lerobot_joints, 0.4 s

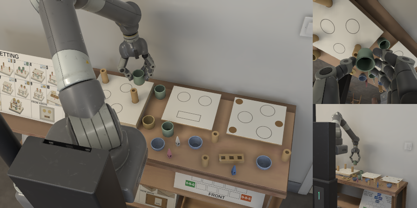R joints -38 57 -37 96 24 57 26, 592 84 200, -12 -7 -99, 52 -85 0, 43, tips 0 -33 176, 30 28 178, 0 33 179, -30 28 178. Torso joints 932. Camera -404 -336 1302, 60 21 -77, 25 -97 -7
{"j1.pos": -37.7, "j2.pos": 57.3, "j3.pos": -37.3, "j4.pos": 96.3, "j5.pos": 24.0, "j6.pos": 56.7, "j7.pos": 26.2, "grip.pos": 28, "thumb_x.pos": 0.0, "thumb_y.pos": -33.2, "thumb_z.pos": 176.4, "index_x.pos": 30.3, "index_y.pos": 28.0, "index_z.pos": 177.7, "middle_x.pos": 0.0, "middle_y.pos": 33.0, "middle_z.pos": 178.9, "ring_x.pos": -30.3, "ring_y.pos": 28.2, "ring_z.pos": 177.7, "t1.pos": 931.7}

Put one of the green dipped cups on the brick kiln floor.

{"j1.pos": -40.1, "j2.pos": 62.9, "j3.pos": -33.4, "j4.pos": 85.7, "j5.pos": 20.3, "j6.pos": 58.3, "j7.pos": 25.0, "grip.pos": 18, "thumb_x.pos": 0.0, "thumb_y.pos": -26.8, "thumb_z.pos": 174.9, "index_x.pos": 30.3, "index_y.pos": 27.7, "index_z.pos": 177.8, "middle_x.pos": 0.0, "middle_y.pos": 25.6, "middle_z.pos": 177.8, "ring_x.pos": -30.3, "ring_y.pos": 27.9, "ring_z.pos": 177.8, "t1.pos": 931.7}
